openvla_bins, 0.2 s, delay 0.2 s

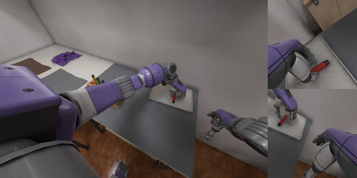R 344 164 404, 0 66 75, 57 -62 54, 96, tips 15 -12 123, 21 106 124, 4 106 125, -13 107 122. L 284 50 614, 2 62 78, -92 -29 26, 27, tips 15 -26 124, 24 -67 126, 7 -67 125, -10 -40 66. Base. Head 34 49. Camera 1327, 0 -66 -75

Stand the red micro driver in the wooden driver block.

128 128 128 128 128 128 255 128 128 128 128 128 128 128 128 128 128 128 128 128 131 130 128 128 128 72 128 128 128 128 128 128 128 128 128 128 128 128 128 128 128 128 128
